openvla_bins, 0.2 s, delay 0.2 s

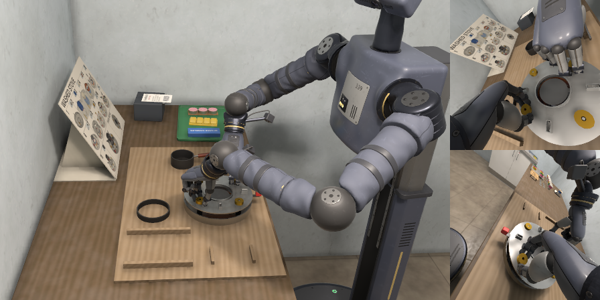R 30 84 1514, -5 87 49, -9 48 -87, 17, tips 14 32 123, 24 64 125, 6 63 124, -10 40 62, -21 39 56. L -66 137 1406, -5 88 48, 63 40 -66, 18, tips 16 -32 124, 24 -64 125, 6 -66 125, -10 -40 63, -21 -39 57. Base. Camera 1732, 5 -87 -48

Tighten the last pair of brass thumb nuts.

128 129 128 124 195 165 6 128 125 129 128 130 128 128 129 129 128 128 127 128 128 127 127 128 129 125 192 164 9 128 129 129 127 127 129 128 128 128 128 128 127 128 129 128 128 128 128
